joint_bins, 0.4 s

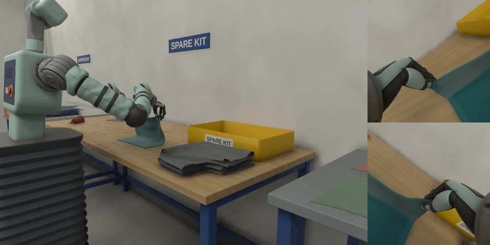R joints 50 37 -37 104 49 -87 86, 586 -112 144, 20 20 -96, 98 -4 20, 0, tips 14 32 106, 18 45 106, 3 41 105. L joints 71 56 -70 105 52 -68 105, 585 132 143, 20 -20 -96, -98 -4 -19, 0, tips 12 -37 104, 18 -41 105, 2 -40 106. Torso joints 254. Base. Camera -262 -1256 349, 66 74 -16, 75 -67 0

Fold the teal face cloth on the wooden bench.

99 129 123 162 85 128 147 0 128 128 128 128 128 128 128 128 128 105 133 127 163 83 105 168 0 128 128 128 128 128 128 128 128 128 127 128 128 128
